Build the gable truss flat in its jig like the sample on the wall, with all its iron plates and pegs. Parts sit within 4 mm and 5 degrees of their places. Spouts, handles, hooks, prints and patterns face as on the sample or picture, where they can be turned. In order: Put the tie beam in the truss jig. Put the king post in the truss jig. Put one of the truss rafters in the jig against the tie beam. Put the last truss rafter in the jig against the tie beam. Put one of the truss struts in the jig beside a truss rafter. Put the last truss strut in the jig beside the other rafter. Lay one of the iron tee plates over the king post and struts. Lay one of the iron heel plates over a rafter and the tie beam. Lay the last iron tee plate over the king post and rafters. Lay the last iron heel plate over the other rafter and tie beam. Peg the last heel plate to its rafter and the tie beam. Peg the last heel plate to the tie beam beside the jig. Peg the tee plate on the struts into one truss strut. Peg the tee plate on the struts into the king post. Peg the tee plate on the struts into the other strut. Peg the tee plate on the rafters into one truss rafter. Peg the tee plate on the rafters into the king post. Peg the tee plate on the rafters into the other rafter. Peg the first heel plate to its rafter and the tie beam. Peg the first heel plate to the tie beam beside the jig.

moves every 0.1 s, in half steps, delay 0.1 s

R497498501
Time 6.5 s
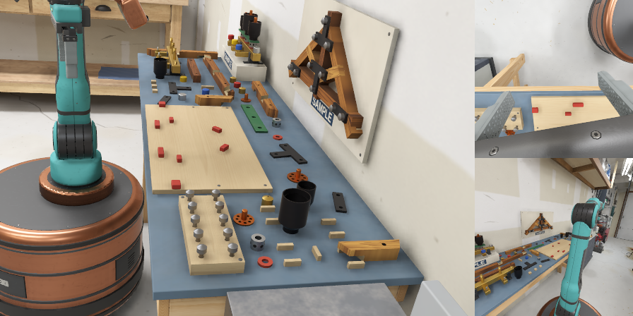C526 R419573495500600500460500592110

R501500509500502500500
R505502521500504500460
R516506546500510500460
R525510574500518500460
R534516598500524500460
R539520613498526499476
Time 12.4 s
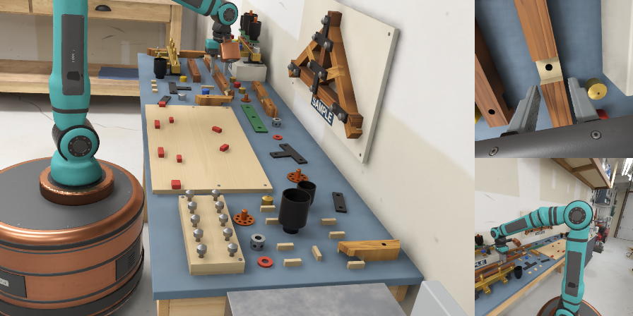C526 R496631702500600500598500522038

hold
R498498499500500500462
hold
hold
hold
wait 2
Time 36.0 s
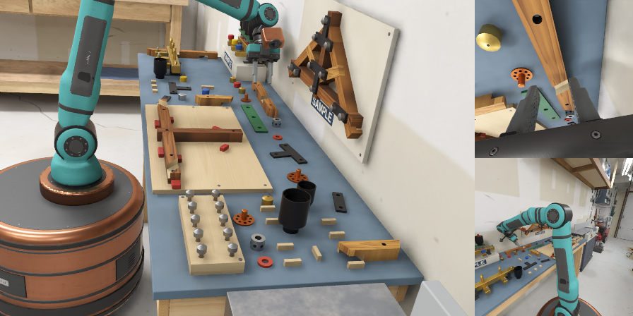C526 R535623658507587450599500513040

hold
hold
hold
R499502497
R500508494
R501520485
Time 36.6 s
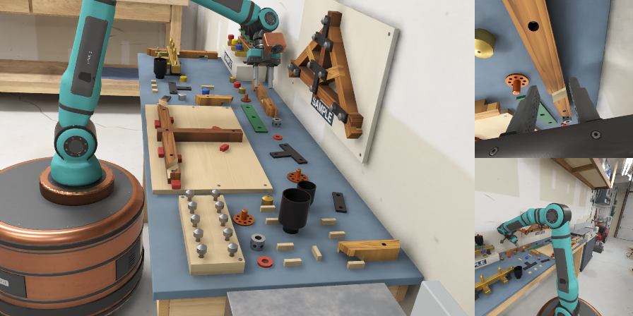C526 R536625657507587451599500514040

R500526481
R500526483
R500518489
R500508494
R499502497
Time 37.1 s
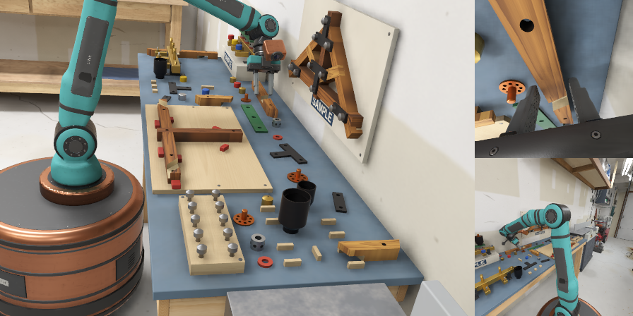C526 R536631654507587451599500514040

hold
R498498499500500500461
hold
hold
hold
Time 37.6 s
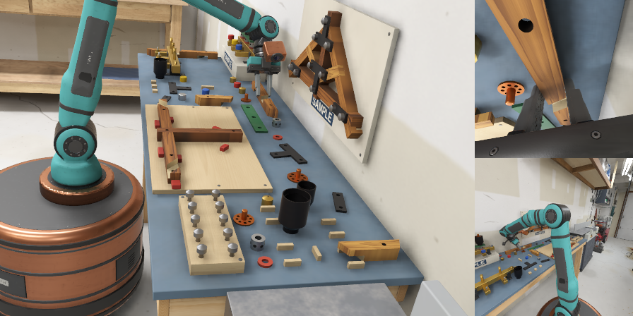C526 R536631654507587451599500514028

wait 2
R497486501
R496470499
R493446495
R488430487500496500500
R469424468500490500500
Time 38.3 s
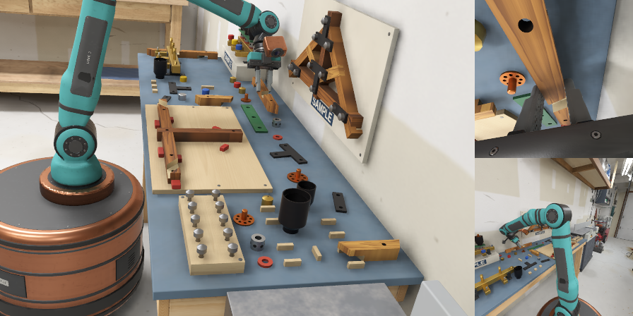C526 R536625653507587451599500514028

R449432446500484500500
R430446427500480500500
R421462417498476499500
R416476412498474499500
R415484409498474499500
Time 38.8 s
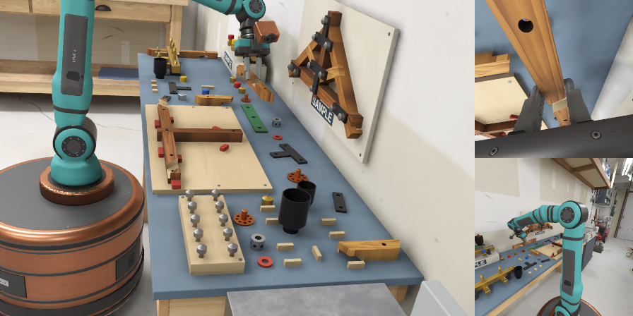C526 R521613637515587453595500531028

R415488409500474500500
R415490409500474500500
R413490410498472499500
R413490410498472499500
R413490410499474497500
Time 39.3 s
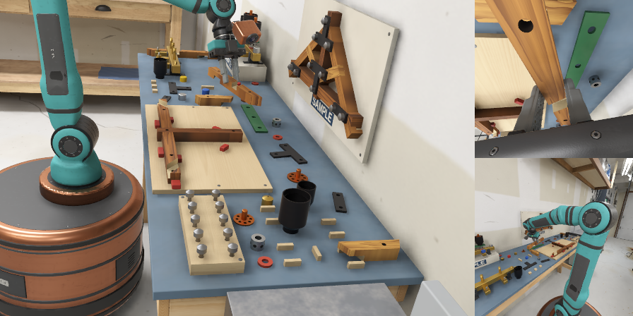C526 R503611616525587457586500551028

R414490411500474500500
R414490411498474499500
R414492411498474499500
R414502411498474499500
R418512414498474499500
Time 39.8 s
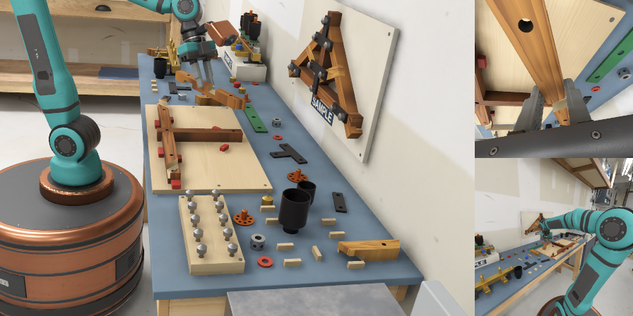C526 R484610596534587464574500568028

R430530427498478499500
R445544445500484500500
R467546467500492500500
R484538484
R495522496
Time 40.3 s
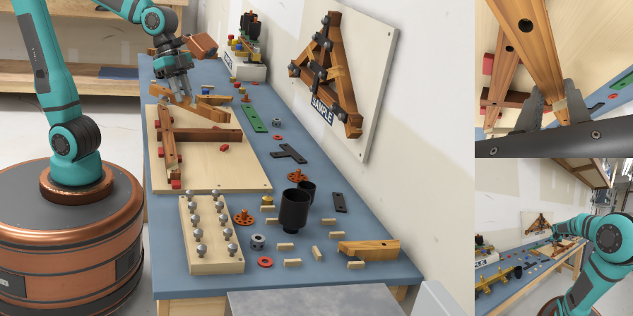C526 R473619585538587468565500576028

hold
hold
R498498499
hold
hold
hold
R499500497
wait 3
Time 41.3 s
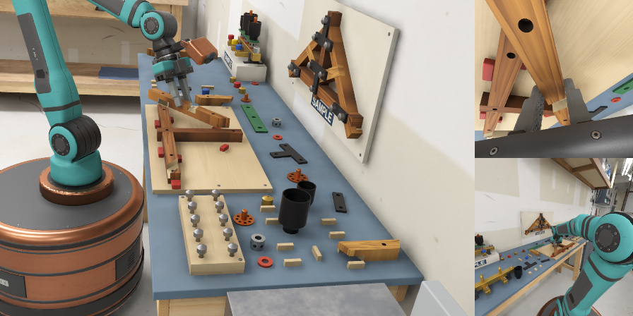C526 R473620584538587467565500576028

R498500499
R498502499500498500500
R500506500
R500510500
R500514500
R498516499
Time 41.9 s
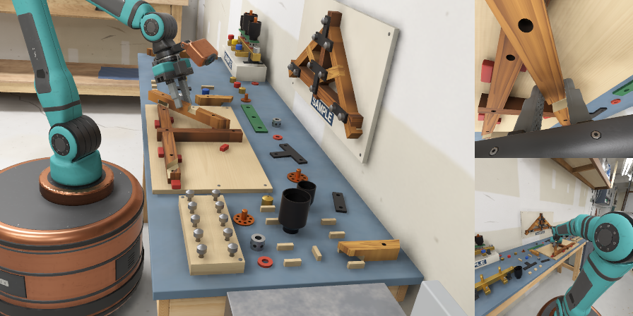C526 R473622585538587468565500576028

R498516499
R498514499
R498510499
hold
hold
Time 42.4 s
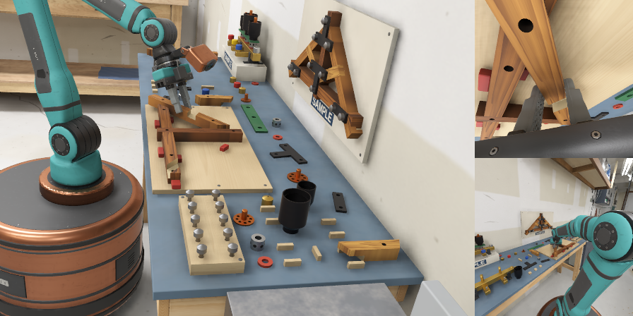C526 R473626584538587468565500576028

hold
R498504499
R498510499
R498512499
R498510499
R498506499
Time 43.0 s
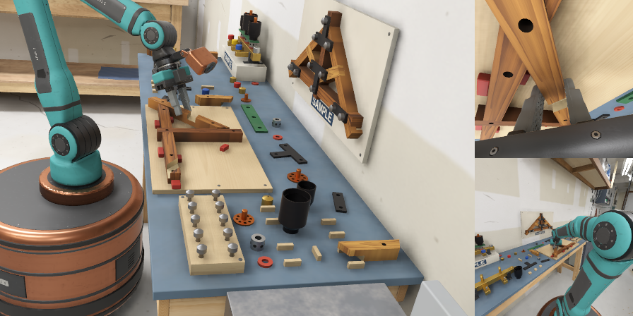C526 R473627584538587468565500576028

R498502499500500500510
R498502499500500500509
hold
R500498500
hold
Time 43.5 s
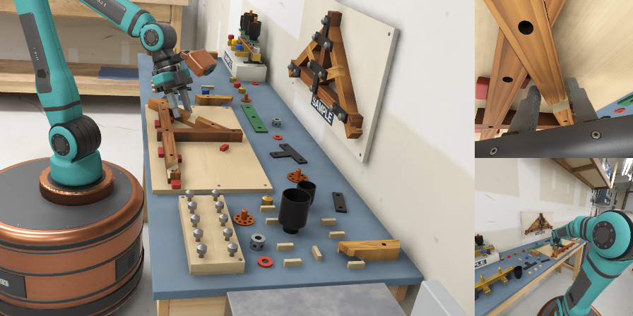C526 R473628584538587468565500576037

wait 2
R492486504
R486472510
R476450526
R470434545500498500500
R466430573501494503500
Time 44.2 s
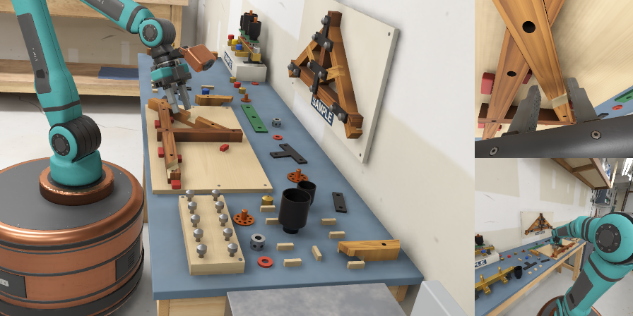C526 R471624586538587468565500576037

R470436598502490507500
R476452617503486510500
R482468625503484510500
R488482625505482510500
R493488625505482510500
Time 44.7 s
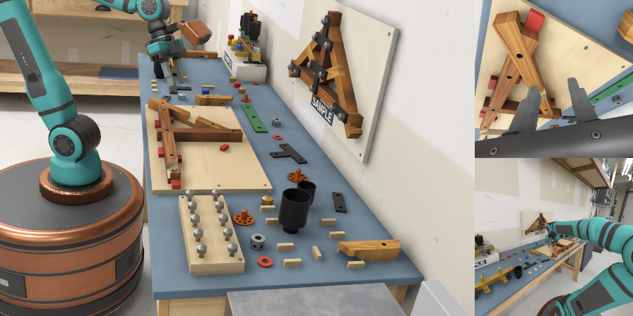C526 R465611611536589471558503582037

R497494624505482510500
R497496624505484510500
R497500624505484510500
R497500626505482510500
R498500628504482512500
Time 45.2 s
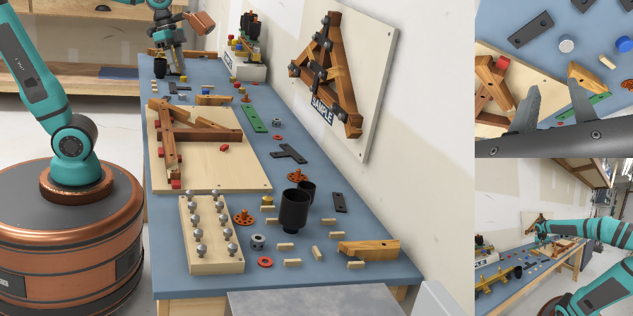C526 R464610638533592478546505588037

R498500633506480513500
R498500635506482513500
R497500637506480513500
R497498637504482512500
R497498637504480512500
